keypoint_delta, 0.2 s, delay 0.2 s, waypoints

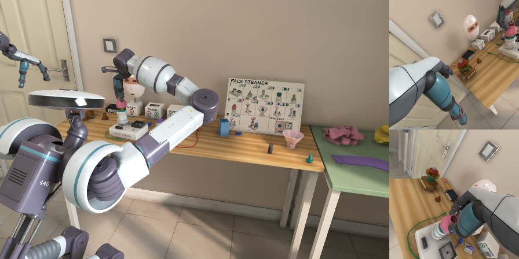R -377 519 1416, -1 100 4, -37 -4 93, 24, tips 21 34 153, 34 78 155, 8 78 154. L -815 447 1420, 0 100 0, -47 0 -88, 119, tips 21 14 152, 30 -130 154, 6 -130 154. Base. Camera 722, 1 44 90, 100 -3 0

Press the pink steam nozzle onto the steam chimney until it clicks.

R504508498491500513501500487t502517495i498489497m500492497 L500500500 B500500500
